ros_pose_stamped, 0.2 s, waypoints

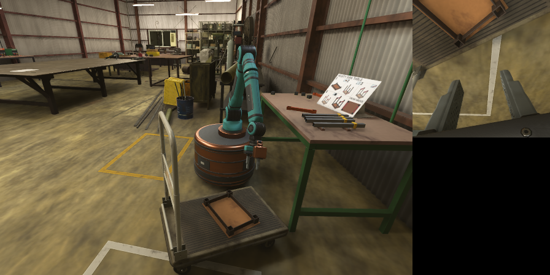R 99 -785 555, -10 -40 -91, 99 2 -11, 47. Base. Camera -163 -1858 1214, -1 91 -40, 100 1 1
pose: {position: {x: 0.0991, y: -0.7849, z: 0.5552}, orientation: {x: 0.676, y: 0.706, z: -0.181, w: 0.106}}
gripper: {position: 0.0470}
base: {forward: 0.0000, left: 0.0000, turn_left: 0.000}

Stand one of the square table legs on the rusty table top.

pose: {position: {x: 0.1475, y: -0.7734, z: 0.5991}, orientation: {x: 0.713, y: 0.658, z: -0.198, w: 0.139}}
